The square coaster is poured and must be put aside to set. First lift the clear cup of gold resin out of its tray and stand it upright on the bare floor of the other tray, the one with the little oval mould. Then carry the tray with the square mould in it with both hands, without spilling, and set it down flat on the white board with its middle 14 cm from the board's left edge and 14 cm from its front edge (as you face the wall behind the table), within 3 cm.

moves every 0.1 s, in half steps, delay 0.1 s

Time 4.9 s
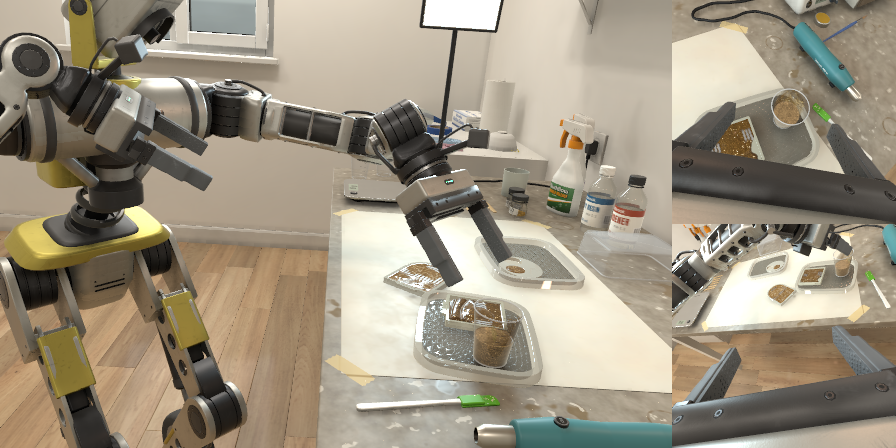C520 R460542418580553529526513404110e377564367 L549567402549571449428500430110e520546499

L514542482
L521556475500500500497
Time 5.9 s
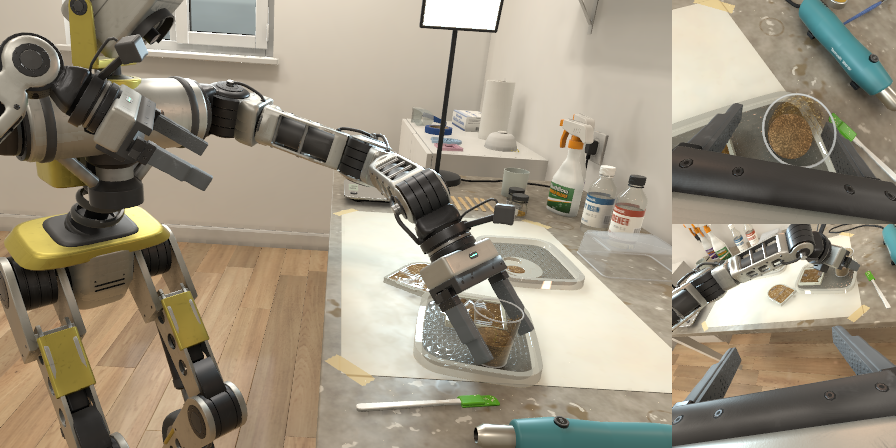C520 R460542418580553529526513404110e377564367 L558588391549571449428500430095e516554490

hold
L500500500500500500497
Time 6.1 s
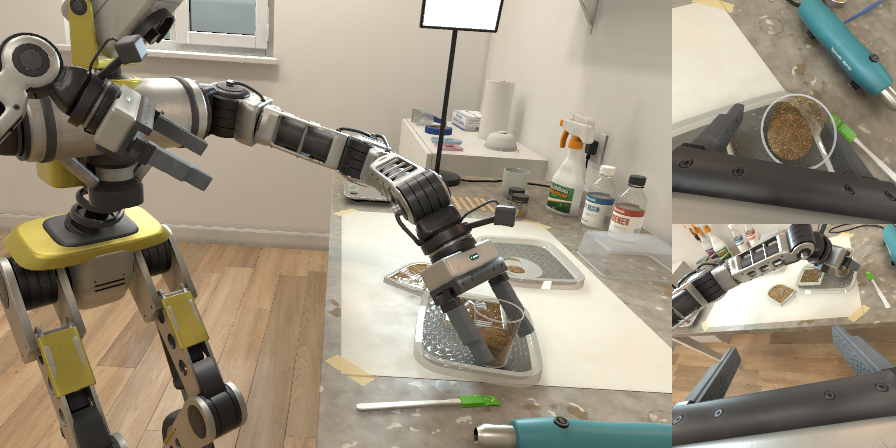C520 R460542418580553529526513404110e377564367 L558588391549571449428500430092e516554490

hold
L498500501500500500497
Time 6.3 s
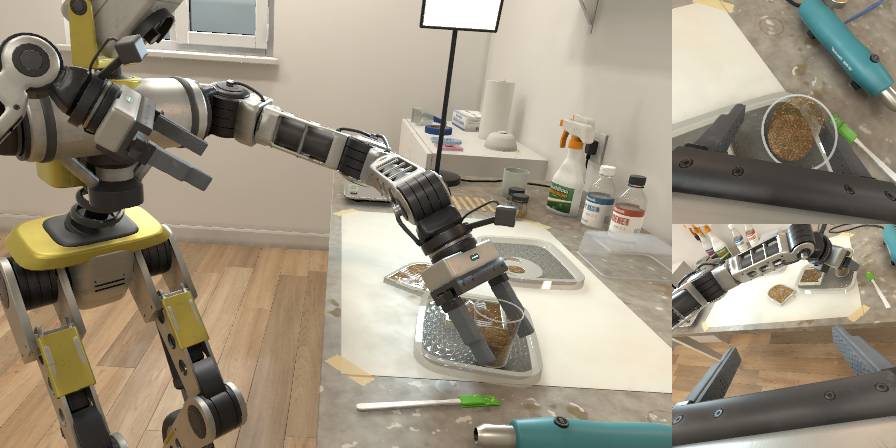C520 R460542418580553529526513404110e377564367 L558588391549571449428500430089e516554490

hold
L500500500500500500497
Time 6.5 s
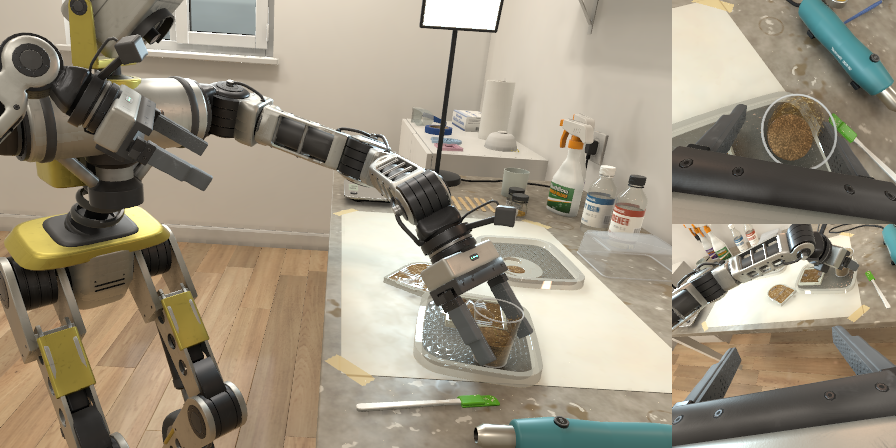C520 R460542418580553529526514404110e377564367 L558588391549571449428500430086e516554490

hold
L500500500500500500497
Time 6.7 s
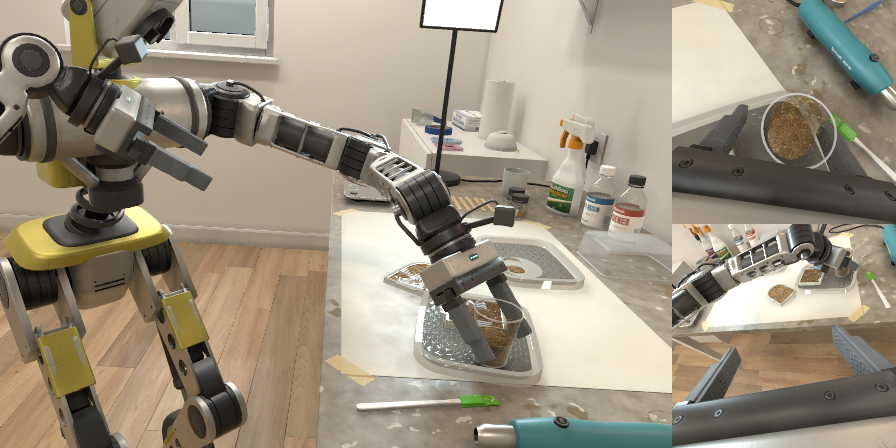C520 R460542418580553529526514404110e377564367 L558588391549571449428500430083e516554490

hold
L500500500500500500497
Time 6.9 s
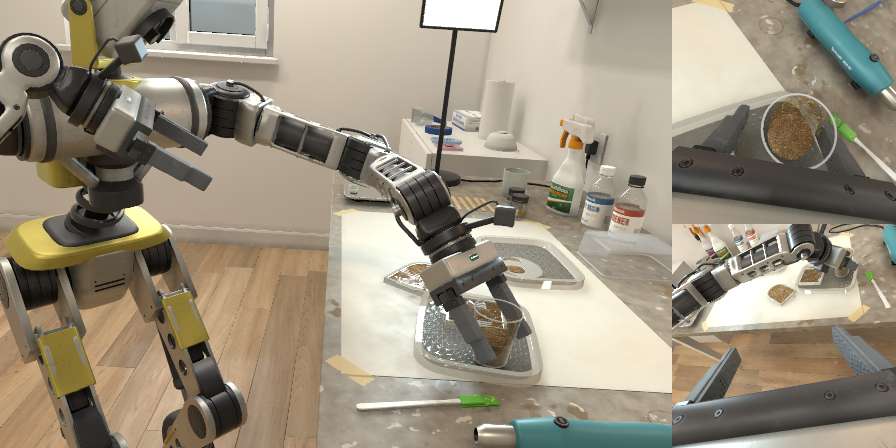C520 R460542418580553529526513404110e377564367 L558588391549571449428500430080e516554490

hold
L500500500500500500497
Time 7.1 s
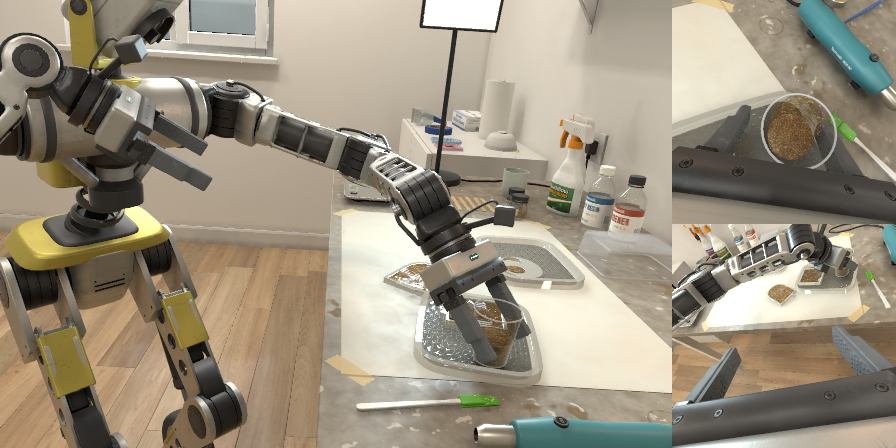C520 R460542418580553529526513404110e377564367 L558588391549571449428500430077e516554490

hold
L500500500500500500497
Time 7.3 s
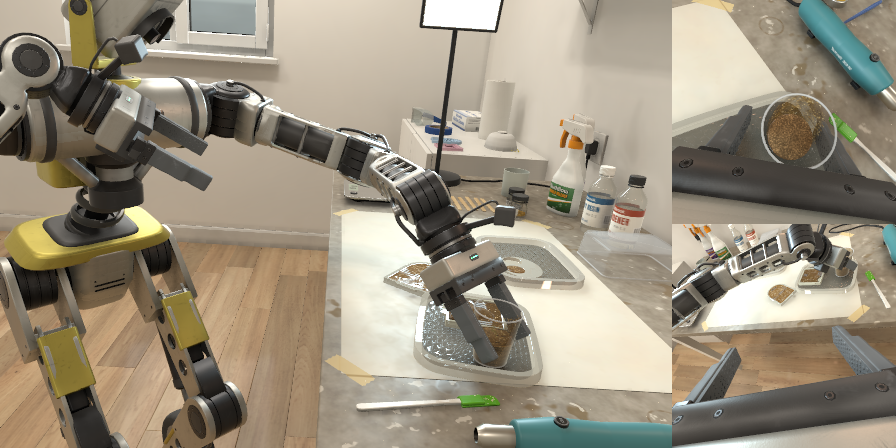C520 R460542418580553529526513404110e377564367 L558588391549571449428500430074e516554490

hold
L500500500500500500497
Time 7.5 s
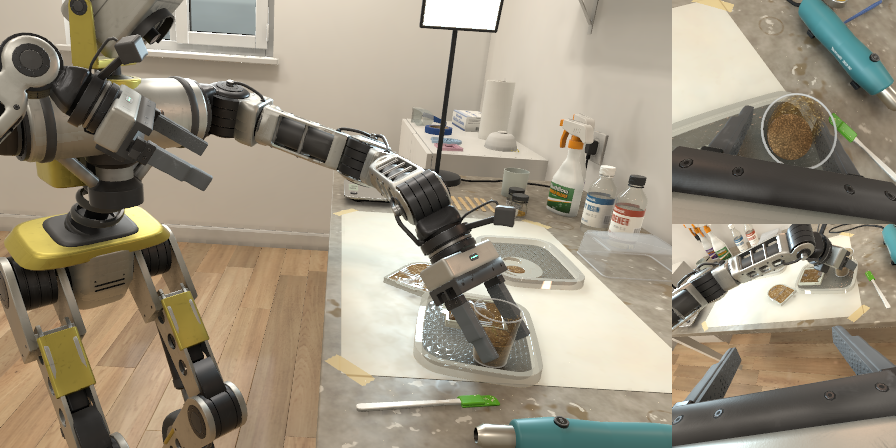C520 R460542418580553529526513404110e377564367 L558588391549571449428500430071e516554490

hold
L500500500500500500497
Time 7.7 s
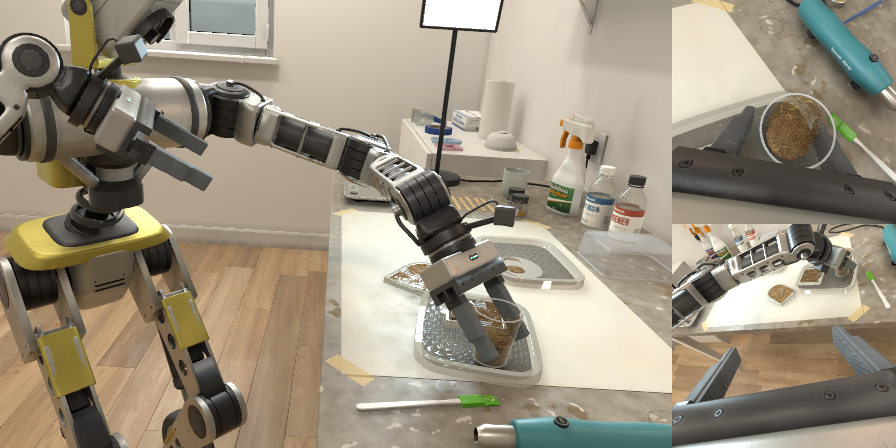C520 R460542418580553529526513404110e377564367 L558588391549571449428500430068e516554490

hold
L500500500500500500497
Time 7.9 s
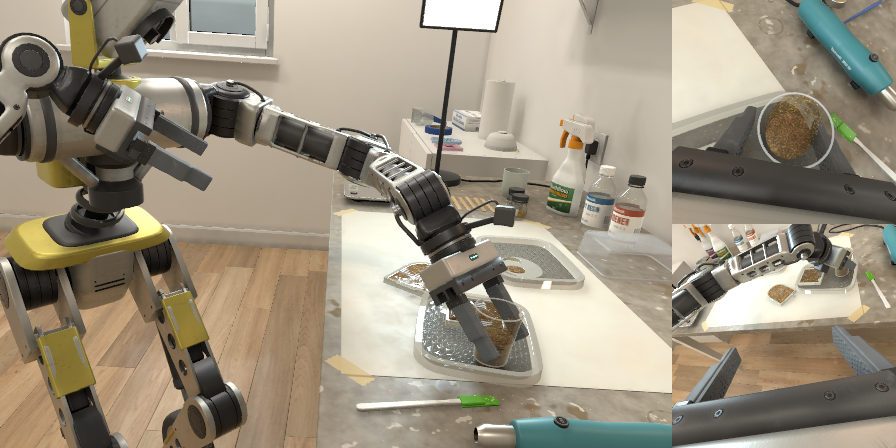C520 R460542418580553529526513404110e377564367 L558588391549571449428500430065e516554490

hold
L501500502500500500497
